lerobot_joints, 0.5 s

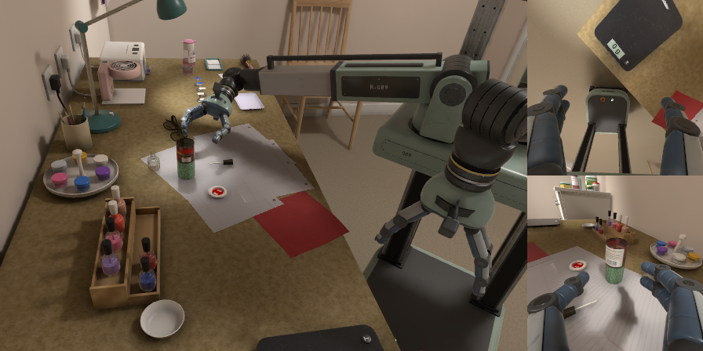R joints 81 77 200 73 -92 -22, 370 -707 90, 93 24 -28, 29 -95 13, 72, tips 0 -46 146, 12 44 147, -12 44 147. L joints -23 105 190 0 -105 113, 591 -61 222, 0 0 -100, 0 -100 0, 126, tips 0 75 145, 12 -74 147, -12 -74 147. Torso joints 544. Camera 1099 -67 656, -70 -41 -58, -55 83 8
{"right_j1.pos": 81.0, "right_j2.pos": 76.6, "right_j3.pos": 199.6, "right_j4.pos": 72.8, "right_j5.pos": -91.7, "right_j6.pos": -22.1, "right_grip.pos": 57, "right_thumb_x.pos": 0.0, "right_thumb_y.pos": -45.6, "right_thumb_z.pos": 145.9, "right_index_x.pos": 11.5, "right_index_y.pos": 43.7, "right_index_z.pos": 146.7, "right_middle_x.pos": -11.5, "right_middle_y.pos": 43.7, "right_middle_z.pos": 146.7, "left_j1.pos": -23.1, "left_j2.pos": 105.5, "left_j3.pos": 189.8, "left_j4.pos": -0.1, "left_j5.pos": -105.4, "left_j6.pos": 113.1, "left_grip.pos": 100, "left_thumb_x.pos": 0.0, "left_thumb_y.pos": 75.2, "left_thumb_z.pos": 145.4, "left_index_x.pos": 11.5, "left_index_y.pos": -74.1, "left_index_z.pos": 146.5, "left_middle_x.pos": -11.5, "left_middle_y.pos": -74.1, "left_middle_z.pos": 146.5, "t1.pos": 543.5}

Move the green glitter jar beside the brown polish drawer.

{"right_j1.pos": 78.7, "right_j2.pos": 73.2, "right_j3.pos": 205.3, "right_j4.pos": 76.6, "right_j5.pos": -88.4, "right_j6.pos": -17.0, "right_grip.pos": 57, "right_thumb_x.pos": 0.0, "right_thumb_y.pos": -45.7, "right_thumb_z.pos": 145.9, "right_index_x.pos": 11.5, "right_index_y.pos": 44.4, "right_index_z.pos": 146.8, "right_middle_x.pos": -11.5, "right_middle_y.pos": 44.4, "right_middle_z.pos": 146.8, "left_j1.pos": -23.1, "left_j2.pos": 105.5, "left_j3.pos": 189.8, "left_j4.pos": -0.1, "left_j5.pos": -105.4, "left_j6.pos": 113.1, "left_grip.pos": 100, "left_thumb_x.pos": 0.0, "left_thumb_y.pos": 75.2, "left_thumb_z.pos": 145.4, "left_index_x.pos": 11.5, "left_index_y.pos": -74.1, "left_index_z.pos": 146.5, "left_middle_x.pos": -11.5, "left_middle_y.pos": -74.1, "left_middle_z.pos": 146.5, "t1.pos": 543.6}
